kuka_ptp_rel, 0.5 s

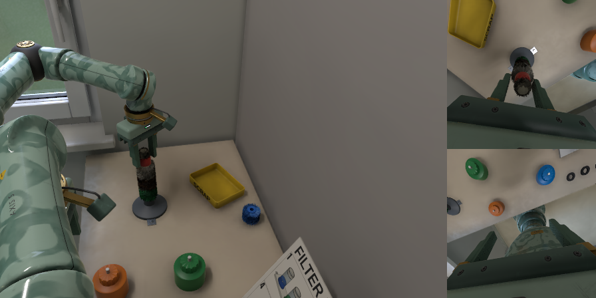R joints 113 3 -80 113 -109 114 -105, 281 47 301, 0 0 -100, 0 -100 0, 110. L joints 64 90 -57 119 125 -109 21, 358 439 185, 0 0 -100, -68 -73 0, 45. Torso joints 334. Base. Camera 478 -309 786, 9 79 -61, 100 -8 5

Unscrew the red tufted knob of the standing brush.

L: PTP_REL {A1 -1.59, A2 0.13, A3 1.65, A4 0.11, A5 -0.19, A6 0.25, A7 -55.40}
